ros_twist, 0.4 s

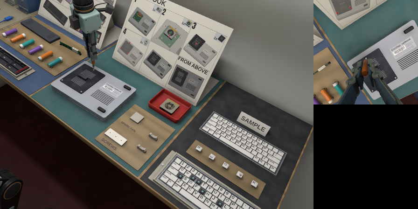R 574 40 108, 6 -1 -100, -27 -96 -1, 11. Base. Camera 21 -596 739, 59 35 -73, 59 -80 9

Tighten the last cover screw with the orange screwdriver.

twist: {linear: {x: 0.002, y: 0.003, z: 0.000}, angular: {x: -0.04, y: 0.00, z: -2.25}}
gripper: {position: 0.006}
cmd_vel: {linear: {x: 0.000, y: 0.000}, angular: {z: 0.000}}
